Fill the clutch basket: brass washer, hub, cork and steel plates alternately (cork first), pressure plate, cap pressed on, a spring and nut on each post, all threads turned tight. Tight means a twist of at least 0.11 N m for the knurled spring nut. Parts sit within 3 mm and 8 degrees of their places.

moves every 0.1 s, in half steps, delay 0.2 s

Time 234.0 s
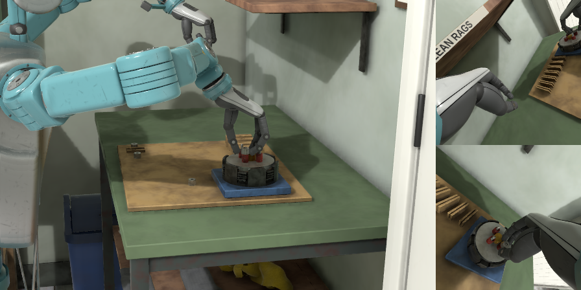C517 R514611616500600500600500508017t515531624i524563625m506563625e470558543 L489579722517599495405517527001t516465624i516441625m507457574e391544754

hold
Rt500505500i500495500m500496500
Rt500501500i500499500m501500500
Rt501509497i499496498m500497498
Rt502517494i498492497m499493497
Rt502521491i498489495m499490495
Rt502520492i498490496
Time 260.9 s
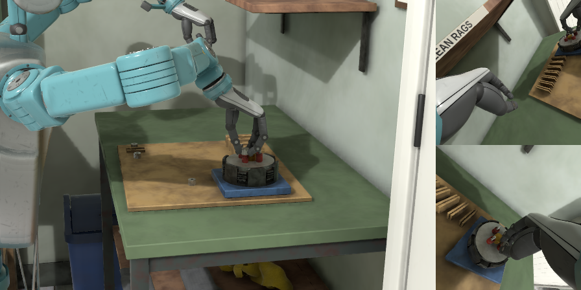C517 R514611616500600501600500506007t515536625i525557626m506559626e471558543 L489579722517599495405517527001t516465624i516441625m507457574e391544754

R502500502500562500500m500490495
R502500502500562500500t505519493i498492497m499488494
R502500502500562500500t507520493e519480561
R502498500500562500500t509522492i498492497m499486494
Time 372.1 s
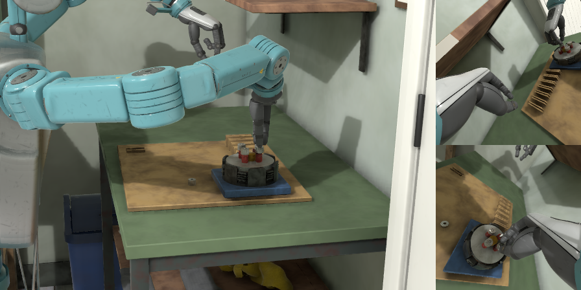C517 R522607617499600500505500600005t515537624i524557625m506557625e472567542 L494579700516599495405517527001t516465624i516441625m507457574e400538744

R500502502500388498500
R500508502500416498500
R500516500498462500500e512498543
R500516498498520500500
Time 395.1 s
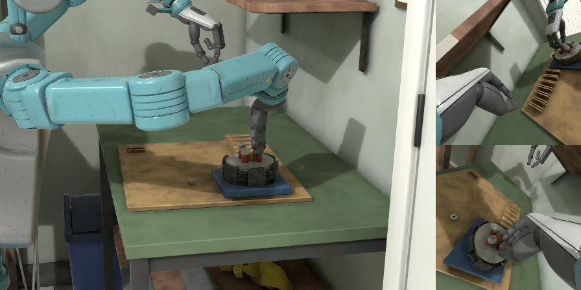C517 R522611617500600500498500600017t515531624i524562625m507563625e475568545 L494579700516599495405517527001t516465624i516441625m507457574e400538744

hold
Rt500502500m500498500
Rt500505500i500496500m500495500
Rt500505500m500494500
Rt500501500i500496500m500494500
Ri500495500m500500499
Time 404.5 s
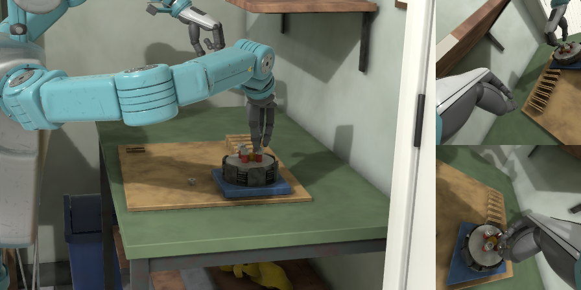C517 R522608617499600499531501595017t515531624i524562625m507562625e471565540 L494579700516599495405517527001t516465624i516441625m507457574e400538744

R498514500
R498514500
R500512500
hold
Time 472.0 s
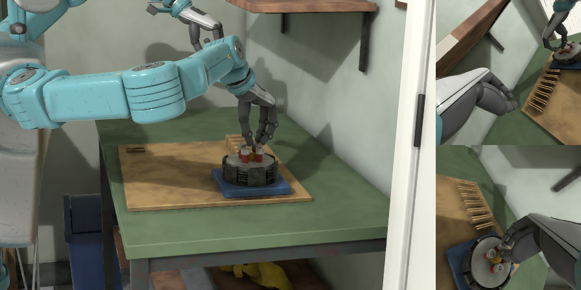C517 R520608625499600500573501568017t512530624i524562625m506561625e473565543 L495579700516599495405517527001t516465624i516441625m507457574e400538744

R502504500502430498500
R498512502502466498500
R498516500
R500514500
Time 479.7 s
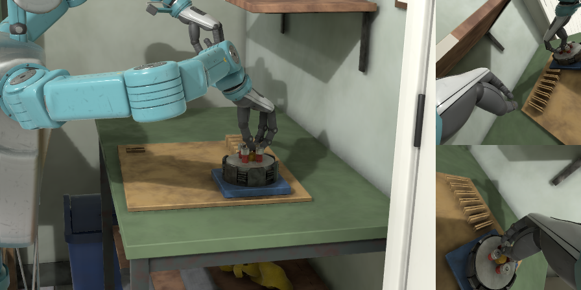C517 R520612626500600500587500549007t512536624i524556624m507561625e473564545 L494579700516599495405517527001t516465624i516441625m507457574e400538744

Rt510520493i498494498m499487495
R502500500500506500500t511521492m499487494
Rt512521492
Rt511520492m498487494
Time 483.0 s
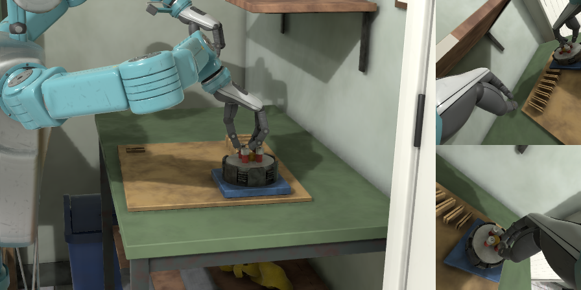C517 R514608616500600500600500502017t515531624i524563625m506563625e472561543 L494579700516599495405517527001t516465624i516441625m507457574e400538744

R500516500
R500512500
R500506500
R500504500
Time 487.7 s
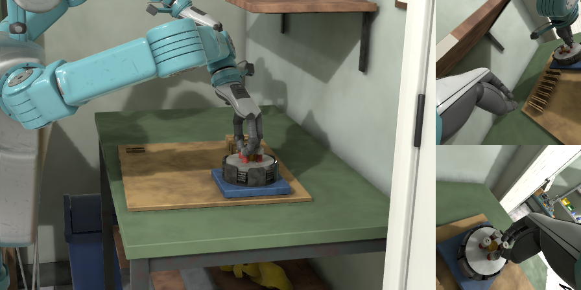C517 R514611616499600500548501412014t513532623i524560625m506563626e480550571 L495579700516599495405517527001t516465624i516441625m507457574e400538744

R500500498500406500500t501499501i500502500
R500500500500404500500
R500498500502402500500
R500500498502408500500i500501500
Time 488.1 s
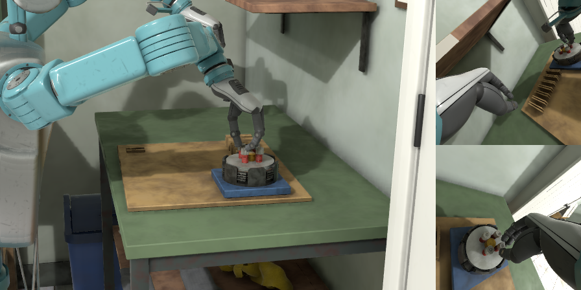C517 R514608616499600500583500444015t514532624i524561625m506563626e476549560 L494579700516599495405517527001t516465624i516441625m507457574e400538744

R500508498500442500500
R500516500
R500516502
R500512500
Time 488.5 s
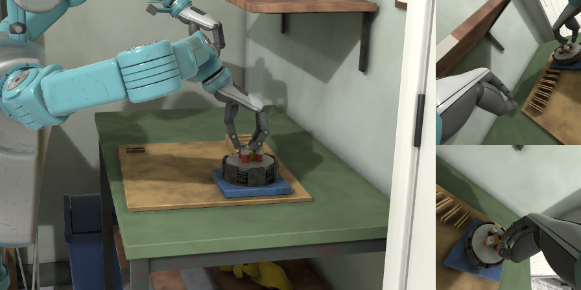C517 R514609616500600500600500502017t515531624i524562625m506563626e471557544 L494579700516599495405517527001t516465624i516441625m507457574e400538744

R500506498
R500504500500500500500i499501501
R500504500
hold
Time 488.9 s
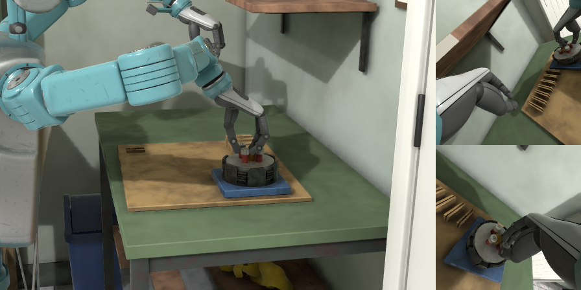C517 R514611616500600500600500503017t515531624i524562625m506563626e471558544 L494579700516599495405517527001t516465624i516441625m507457574e400538744

Rt500503500i500498500m500497500
Rt500505500i500495500m500495500
Rm500494500
Rt500499500i500500499m500494500
Rt501504499i500497499m500498499
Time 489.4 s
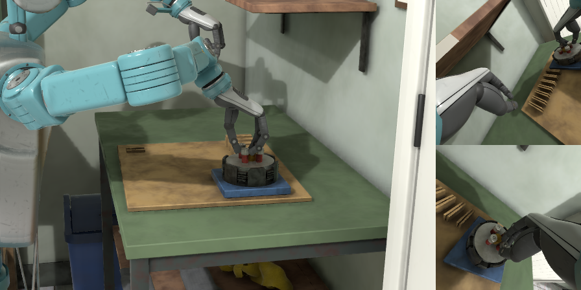C517 R514611616500600500600500503013t515533624i524560626m506561626e471558544 L494579700516599495405517527001t516465624i516441625m507457574e400538744

Rt502513496i499493498m500495497
Rt502521493i498489497m499492495
Rt502519493
hold
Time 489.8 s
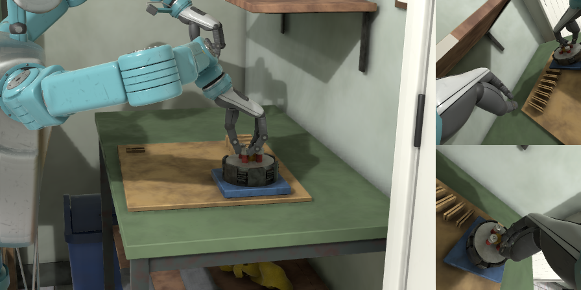C517 R514611616500600500600500503010t515534624i524559625m506558626e471558544 L495579700516599495405517527001t516465624i516441625m507457574e400538744

Rm500492496
R500500500500504500500t503518493m500491496e501492506
R500500500500526500500i498490496e508480521
R502500502500550500500t503519493
R502500502500562500500t504520492i498489496m500490495
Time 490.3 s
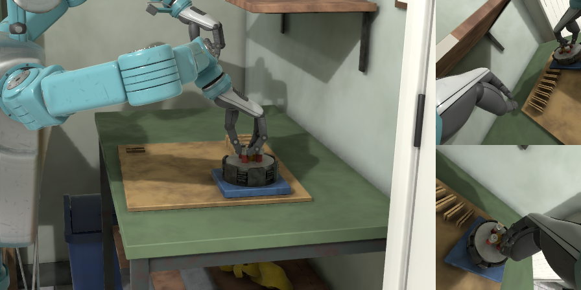C517 R514611616500600500600500502008t514536624i524558625m506558625e471557544 L494579700516599495405517527001t516465624i516441625m507457574e400538744

R500500502500564500500
R500500502500564500500e521482560
R502500502500562500500
R502500502498562500500t508520492m499488494
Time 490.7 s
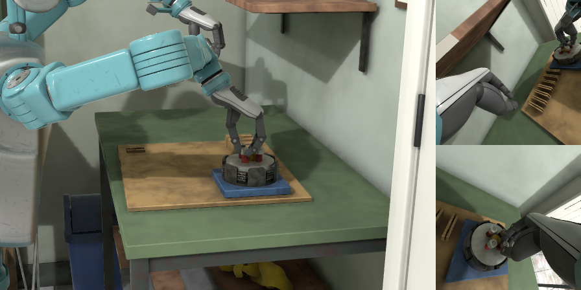C517 R514611616500600500592500461007t512536624i524557625m507559625e476553555 L495579700516599495405517527001t516465624i516441625m507457574e400537744

R502500502498560500500e512488553
R502500500500538500500t510521493
Rt510518493i497493497m499489495
R500500500
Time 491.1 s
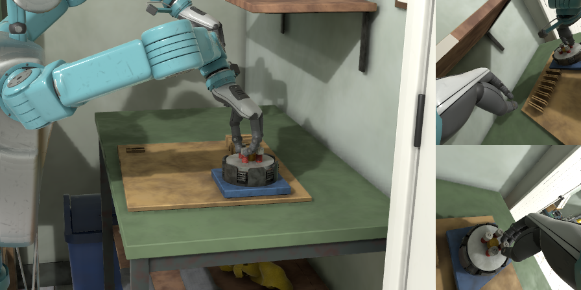C517 R514611617500600500565500424007t510536623i524556625m507559625e479550567 L494579700516599495405517527001t516465624i516441625m507457574e400538744

Rt510521492i498493497m498488494
Rt507516495i499494498m499491496
Rt502505499i500498500m500497499
Rt499499500i500501500m501501500
Rt499499500i500501500m501501500
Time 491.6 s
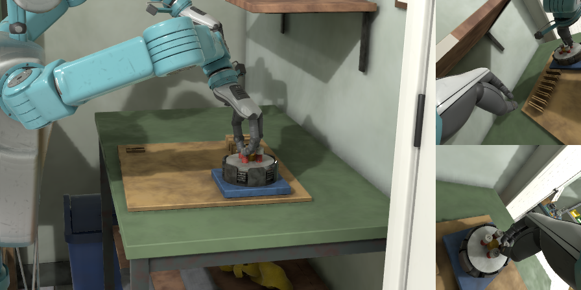C517 R515611617500600500561500421007t513536624i524556625m506559625e480550568 L494579700516599495405517527001t516465624i516441625m507457574e400538744

Rt500498500i500502500m501502500
Rt500498500i500502500m500502500
Ri499502500
hold
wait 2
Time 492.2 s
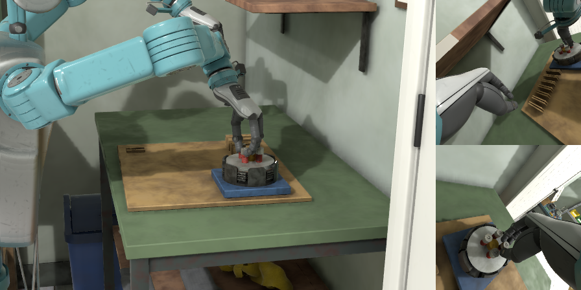C517 R515611617500600500561500421013t512532624i524559625m507563626e479550568 L494579700516599495405517527001t516465624i516441625m507457574e400538744

R500498500
R498488498
R498478498500494500500
R498482498500466500500
R498492498500434500500
R500500498500418500500t502500500i500502500
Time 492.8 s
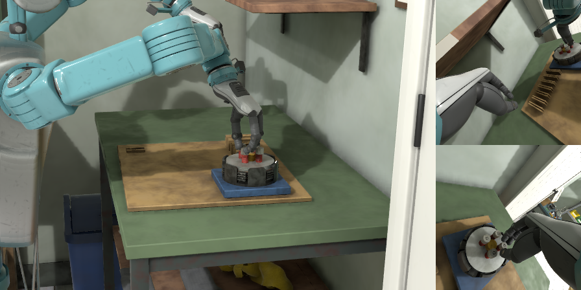C517 R514609617500600500562500422015t512532624i523560625m507563626e479549567 L495579700516599495405517527001t516465624i516441625m507457574e400538744

R500500498500416500500t503499500e474518426
R500500500502416500500
R500500500502422500500i500501500
R500508498500452500500
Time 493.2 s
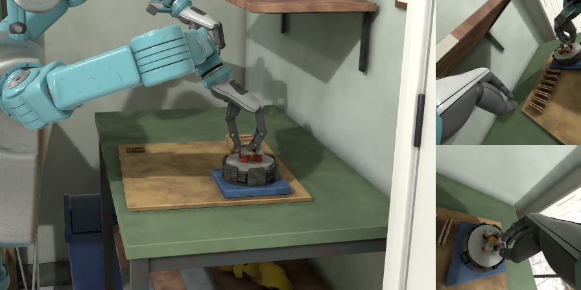C517 R514608616500600500591500459015t513532624i523561625m507563626e475552553 L495579700516599495405517527001t516465624i516441625m507457574e400538744

R500514500
R500516502500498500500
R502514500
hold
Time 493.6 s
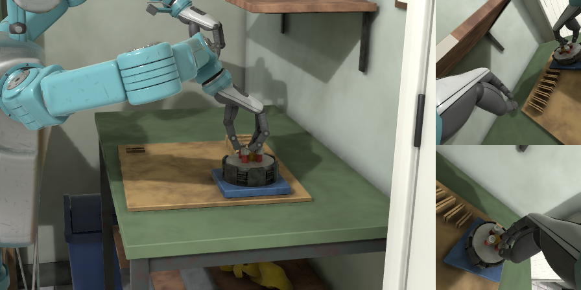C517 R514609616500600500600500503017t515531624i523562625m507563626e471557544 L494579700516599495405517527001t516465624i516441625m507457574e400538744

hold
Ri501501501
Rm499500500
Rt501502501i500499501m500497500
Rt501504501i500494500m500495500
Ri500494500m500495500
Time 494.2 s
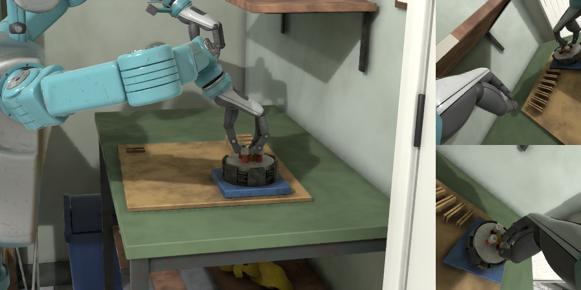C517 R514611616501600500600499503016t515531624i524561626m507563625e471558544 L494579700516599495405517527001t516465624i516441625m507457574e400538744

Rt500501500i500493500m500494500
Rt500503499i499497499m500499499
R498502500t501511497i498494498m500496498
Rt502520493i498491496m499493496
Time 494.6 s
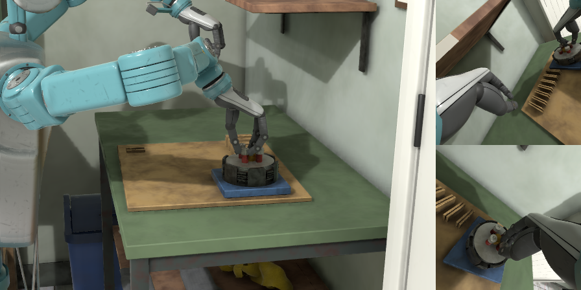C517 R514611616500600500600500503011t515533625i524558626m506559626e471558544 L494579700516599495405517527001t516465624i516441625m507457574e400538744

Rt502524491i497487495m499490495
hold
Rm500490495
R500500500500504500500
R500500500500526500500
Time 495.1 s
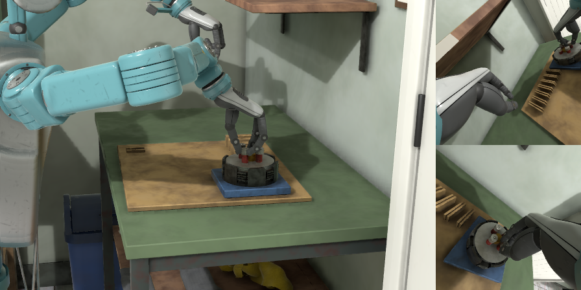C517 R514611616500600500600500503007t515535624i524557626m506558625e471558544 L494579700516599495405517527001t516465624i516441625m507457574e400538744

R500500500500550500500e518472545
R500500502500560500500
R502500500500562500500
R502500500500564500500t507522492m499488495
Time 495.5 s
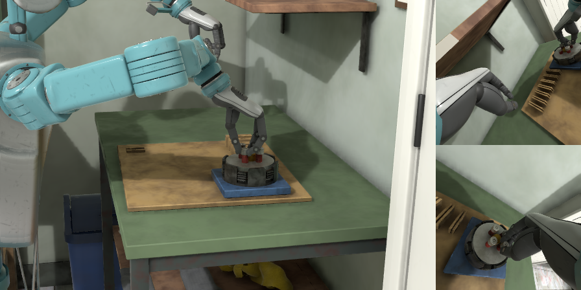C517 R514611616500600500598500478007t512536624i524556626m506559625e473555549 L494579700516599495405517527001t516465624i516441625m507457574e400538744

R500500500500564500500
R500500500500562500500t511522492m499487494e515486555
R500500500500558500500
R500500500500538500500
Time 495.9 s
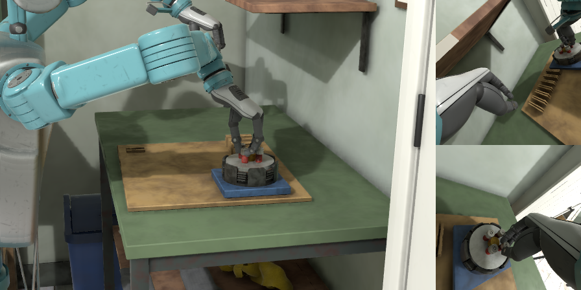C517 R514611617500600500581500441006t509536624i524554626m506559626e478552561 L495579700516599495405517527001t516465624i516441625m507457574e400538744

hold
Rt513522492
hold
Rt510517494i498493497m499489495
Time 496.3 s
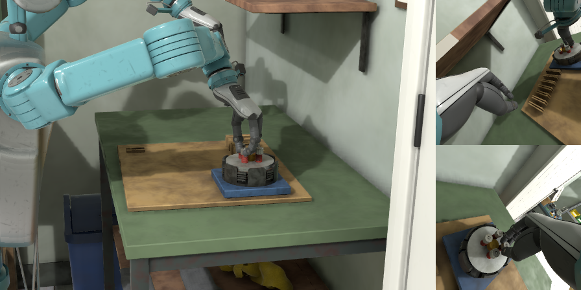C517 R515611617500600500561500421006t509536624i524554625m507559626e480550568 L495579700516599495405517527001t516465624i516441625m507457574e400538744

Rt503506499i499497499m500496499
Rt500499500i500501500m500501500
Rt500499500i500501500m500501500
Rt501498500i500502500m500502500
Rt501498500i500503500m500502500
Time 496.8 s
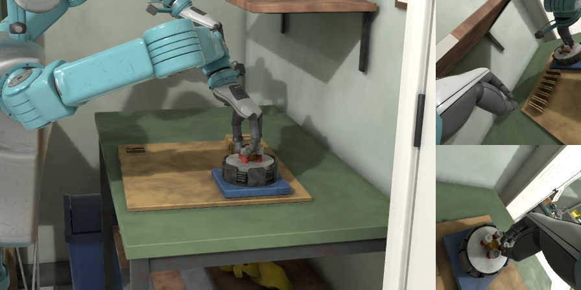C517 R515611617500600500561500421008t509534624i524555626m507560626e480550568 L495579700516599495405517527001t516465624i516441625m507457574e400538744

Rt502496500i500507500m500504500
Rt504497500i500508499m500503499
Rt504499500i500507499m500501499
Rt504500500i500502500m500499500
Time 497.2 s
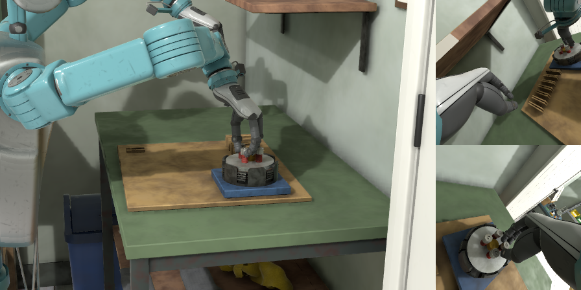C517 R514611617500600500561500421016t510531624i524560625m507564626e480551568 L494579700516599495405517527001t516465624i516441625m507457574e400538744

R500498500
R500492500
R500484500i500499500
R500478500
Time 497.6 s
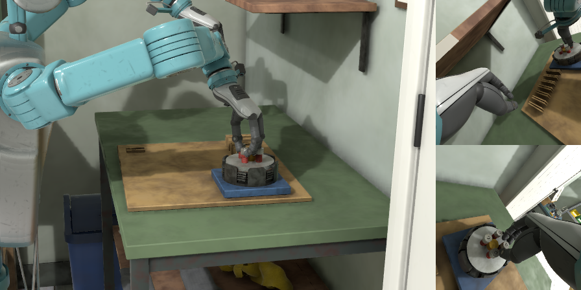C517 R514611617500600500561500421019t514530624i524564625m507564626e480550568 L494579700516599495405517527001t516465624i516441625m507457574e400538744

R500478502
R497486510498492502500
R496496520498482500500
R492500529500474500500
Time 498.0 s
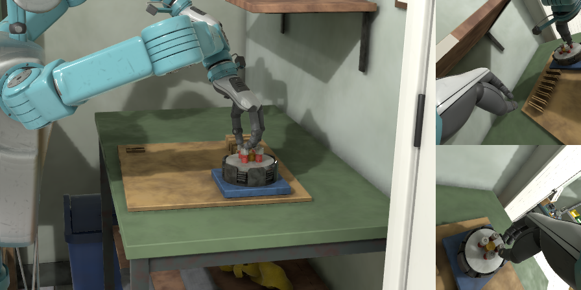C517 R514607617500600500562500421018t515530624i524563625m507564626e479549567 L494579700516599495405517527001t516465624i516441625m507457574e400538744

R491502531500470500500
R492500525500476500500
R495500516502478500500e496494494
R499500506502450500500e489500463
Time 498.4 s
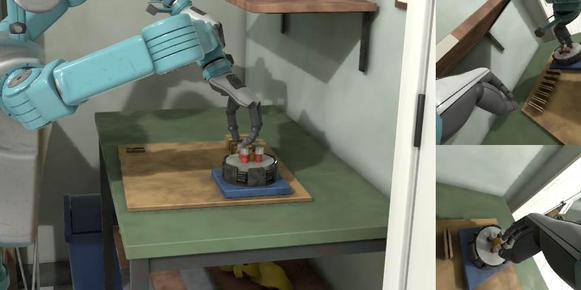C517 R513607622500600500574500433018t515530624i524563625m507564626e479549569 L494579700516599495405517527001t516465624i516441625m507457574e400538744

R500500500500414500500
R498500498500398500500
R500502498500394500500e470540406
R500502498500394502500
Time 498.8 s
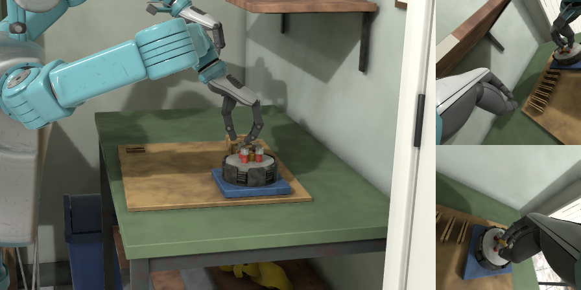C517 R512607624500600500597500475018t515530624i524563625m507564626e477550561 L494579700517599495405517527001t516465624i516441625m507457574e400537744

R500500498502394502500
R500498498502398500500e471534444
R502500498502404500500
R502500498500408500500
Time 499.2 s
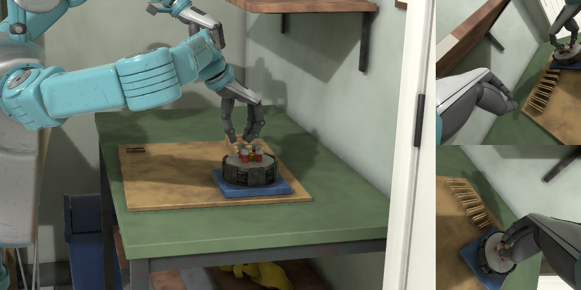C517 R512607624499600499590501543018t515530624i524563625m507564626e471559543 L494579700516599495405517527001t516465624i516441625m507457574e400538744

R504502498500408500500
R504500500500406500500
R502500500500402500500
R500500500500398500500
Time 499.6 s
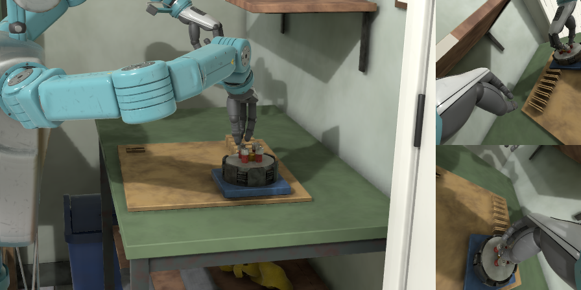C517 R513607623500600499534501594018t515530624i524563625m507564626e469564539 L495579700516599495405517527001t516465624i516441625m507457574e400537744

R500500502502394500500
R500500502502392500500
R500500502500392500500
R500500502498392498500e537492605
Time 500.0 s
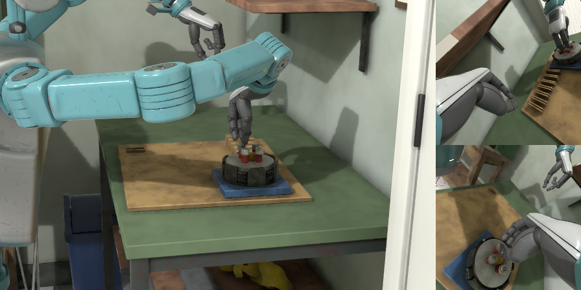C517 R513607624500600500460500591018t515530624i524563625m507564626e477566549 L495579700516599495405517527001t516465624i516441625m507457574e400537744

R502500502498394498500
R502498500500410498500e517490587
R500500500498450500500
hold
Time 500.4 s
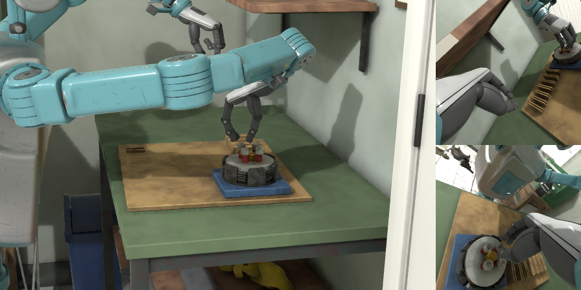C517 R513607624500600501407499536018t515530624i524563625m507564626e485566571 L495579700516599495405517527001t516465624i516441625m507457574e400538744

hold
hold
hold
R500506498500500498500t501501500m499498499
R502510498t501505499i499498500m499496499
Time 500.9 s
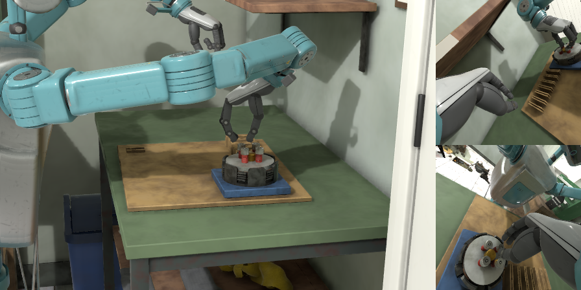C517 R513607624500600500403500523018t515530624i524563625m507564626e486565577 L494579700516599495405517527001t516465624i516441625m507457574e400538744

R502508498t500501500i500499500m500498500
R500504500t500504499i500498499m500498499
R500508500t500498501i500501500m500502500
R500514498i500501500
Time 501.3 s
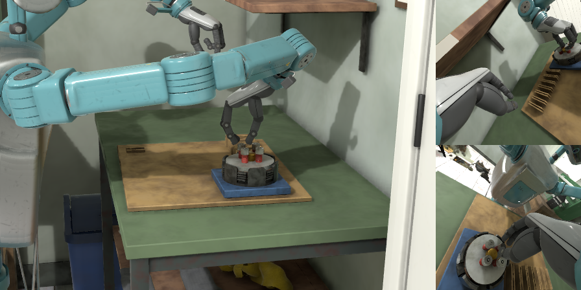C517 R513608624501600500403501523014t515533624i523562625m506561625e486566576 L495579700516599495405517527001t516465624i516441625m507457574e400538744

R500516498i500501501
R500512500
hold
R500502500
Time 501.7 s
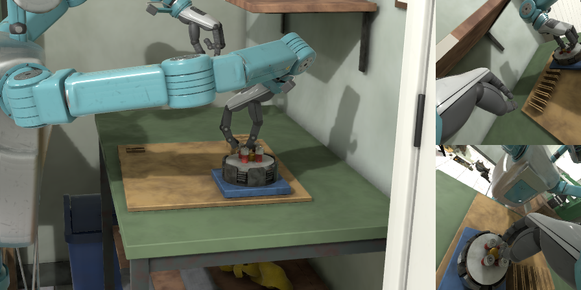C517 R513610623501600500403501523017t515531625i524563625m506563625e486567576 L495579700516599495405517527001t516465624i516441625m507457574e400538744

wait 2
Rt500504500i500496500m500498501
Rt500506500i500494500m500496501
Rt500506500i500494500m500495500
Rt500501500i500494500m500499500
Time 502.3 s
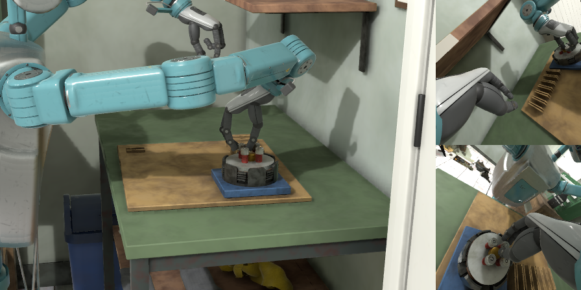C517 R513611623501600500403501523017t515531625i524563626m506563625e486567576 L494579700516599495405517527001t516465624i516441625m507457574e400538744

Rt500506498i499497499m500496498
Rt501515494i499494497m500493496
Rt502521492i498492496m499490495
Rt501516494i499493497m499492496
